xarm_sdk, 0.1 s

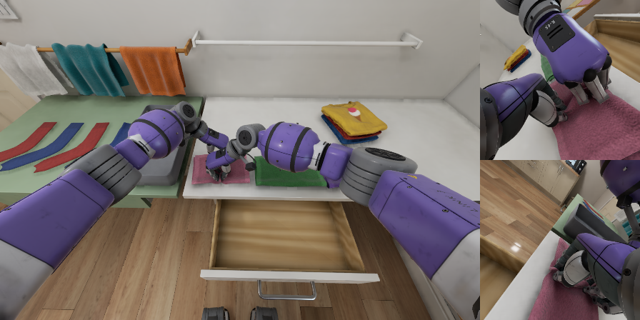R 485 76 820, 1 2 -100, 1 100 2, 3, tips 15 35 124, 21 53 126, 6 54 125, -13 49 122. L 571 77 820, 0 0 -100, 0 100 0, 2, tips 15 -34 124, 21 -52 126, 1 -51 125, -13 -47 122. Base. Head 0 52. Camera 140 0 1356, 62 0 -78, 0 -100 0
right.set_servo_cartesian([485.0, 75.6, 820.0, 178.7, 0.3, 179.2])
right.set_gripper_position(30)
right.move_thumb(14.6, 34.9, 124.1)
right.move_index(20.5, 53.1, 126.2)
right.move_middle(6.1, 53.6, 125.5)
right.move_ring(-13.3, 49.2, 122.4)
left.set_servo_cartesian([571.4, 77.0, 820.0, -179.8, -0.2, 180.0])
left.set_gripper_position(21)
left.move_thumb(15.2, -34.0, 124.4)
left.move_index(21.2, -51.7, 126.1)
left.move_middle(1.3, -51.1, 125.1)
left.move_ring(-12.8, -47.2, 121.9)
base.move(0.0, 0.0, 0.0)
head.move(0.0, 51.7)

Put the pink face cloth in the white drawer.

right.set_servo_cartesian([483.5, 74.5, 816.0, 178.9, -0.1, 179.2])
right.set_gripper_position(0)
right.move_thumb(19.7, 73.7, 104.1)
right.move_index(19.2, 28.3, 113.9)
right.move_middle(5.1, 40.1, 118.5)
right.move_ring(-12.7, 46.6, 121.4)
left.set_servo_cartesian([571.7, 78.3, 817.2, -179.9, -0.2, 180.1])
left.set_gripper_position(0)
left.move_thumb(20.2, -75.0, 103.3)
left.move_index(18.1, -25.9, 113.1)
left.move_middle(5.3, -39.2, 119.0)
left.move_ring(-12.7, -47.8, 121.8)
head.move(0.0, 51.8)
